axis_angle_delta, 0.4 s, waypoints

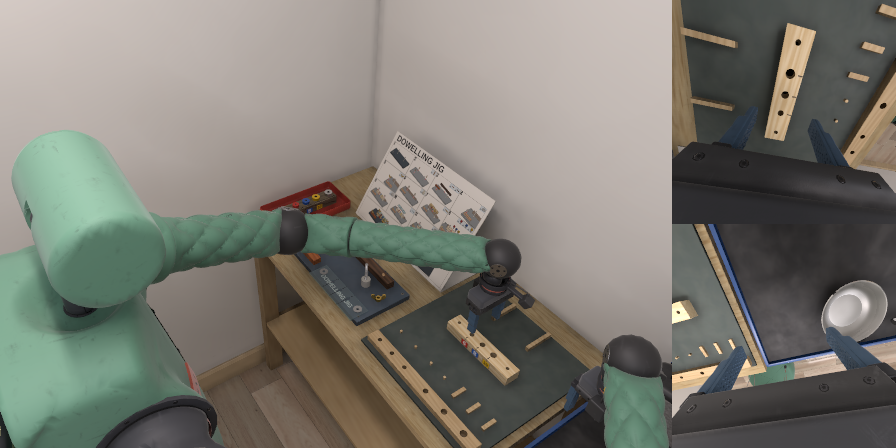R 811 -333 199, 0 0 -100, 0 -100 0, 110. L 874 19 120, 0 0 -100, -100 -2 0, 70. Camera 71 -575 1210, 41 65 -65, 85 -53 1

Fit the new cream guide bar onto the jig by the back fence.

right position: 0.0 0.1 0.0; rotation: -0.60 0.07 0.80 0.1
left position: 0.1 -1.0 -1.3; rotation: 0.34 0.66 0.67 0.3; gripper: 6.3
